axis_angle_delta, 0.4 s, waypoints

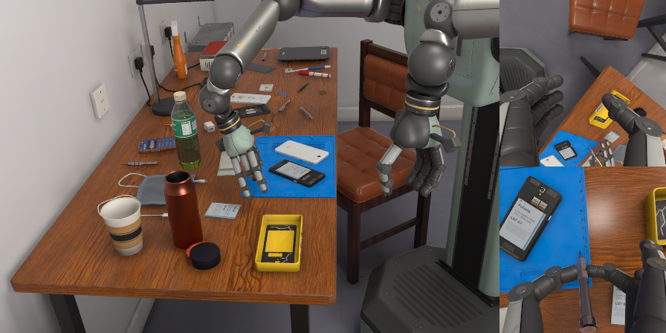R 584 -128 63, -34 22 -92, 54 84 0, 5, tips 0 -13 129, 23 81 144, 0 10 131, -23 81 144. L 472 292 216, 18 0 -98, 98 -2 18, 52, tips 0 36 145, 23 -34 146, 0 -34 146, -23 -34 146. Base. Camera 1056 971 770, -33 -81 -49, -90 42 -8

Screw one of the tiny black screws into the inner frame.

right position: 1.2 0.5 -1.4; rotation: 0.51 0.86 0.00 5.7; gripper: 0.0; thumb: 0.0 2.2 -1.9; index: 0.0 0.1 0.0; middle: 0.0 -3.3 -2.9; ring: 0.0 0.1 0.0
left position: 0.0 0.0 0.0; gripper: 5.2; thumb: 0.0 0.0 0.0; index: 0.0 0.0 0.0; middle: 0.0 0.0 0.0; ring: 0.0 0.0 0.0
base: 0.0 0.0 0.0
